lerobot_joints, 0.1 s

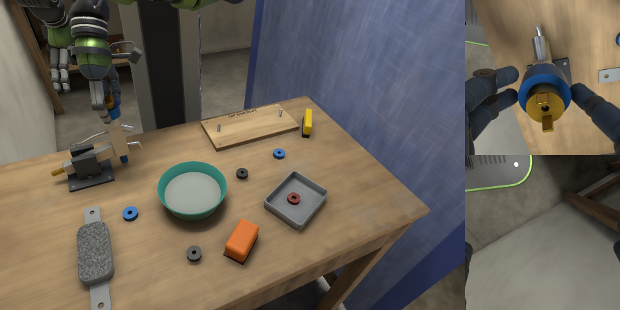R joints 0 -42 122 0 -110 0, 155 -221 106, 18 0 -98, 98 0 18, 126, tips 0 -75 146, 12 74 147, -12 74 147. L joints -48 -2 105 -32 -79 -127, 393 -44 177, -1 0 -100, 100 10 -1, 46, tips 0 33 145, 12 -30 147, -12 -29 147. Torso joints 816. Camera 923 180 563, -71 6 -70, 3 100 6
{"right_j1.pos": -0.3, "right_j2.pos": -42.4, "right_j3.pos": 122.3, "right_j4.pos": 0.1, "right_j5.pos": -109.7, "right_j6.pos": 0.4, "right_grip.pos": 100, "right_thumb_x.pos": 0.0, "right_thumb_y.pos": -74.9, "right_thumb_z.pos": 145.6, "right_index_x.pos": 11.5, "right_index_y.pos": 73.7, "right_index_z.pos": 146.7, "right_middle_x.pos": -11.5, "right_middle_y.pos": 73.7, "right_middle_z.pos": 146.7, "left_j1.pos": -48.1, "left_j2.pos": -2.3, "left_j3.pos": 105.1, "left_j4.pos": -31.6, "left_j5.pos": -78.7, "left_j6.pos": -126.7, "left_grip.pos": 36, "left_thumb_x.pos": 0.0, "left_thumb_y.pos": 33.2, "left_thumb_z.pos": 145.0, "left_index_x.pos": 11.5, "left_index_y.pos": -29.5, "left_index_z.pos": 146.7, "left_middle_x.pos": -11.5, "left_middle_y.pos": -29.5, "left_middle_z.pos": 147.0, "t1.pos": 816.0}

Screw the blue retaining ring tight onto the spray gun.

{"right_j1.pos": -0.3, "right_j2.pos": -42.4, "right_j3.pos": 122.3, "right_j4.pos": 0.1, "right_j5.pos": -109.7, "right_j6.pos": 0.4, "right_grip.pos": 100, "right_thumb_x.pos": 0.0, "right_thumb_y.pos": -74.8, "right_thumb_z.pos": 145.6, "right_index_x.pos": 11.5, "right_index_y.pos": 73.6, "right_index_z.pos": 146.8, "right_middle_x.pos": -11.5, "right_middle_y.pos": 73.6, "right_middle_z.pos": 146.7, "left_j1.pos": -50.1, "left_j2.pos": 3.5, "left_j3.pos": 98.6, "left_j4.pos": -40.6, "left_j5.pos": -98.7, "left_j6.pos": -98.4, "left_grip.pos": 33, "left_thumb_x.pos": 0.0, "left_thumb_y.pos": 29.2, "left_thumb_z.pos": 146.0, "left_index_x.pos": 11.5, "left_index_y.pos": -24.5, "left_index_z.pos": 146.7, "left_middle_x.pos": -11.5, "left_middle_y.pos": -23.5, "left_middle_z.pos": 147.0, "t1.pos": 816.0}
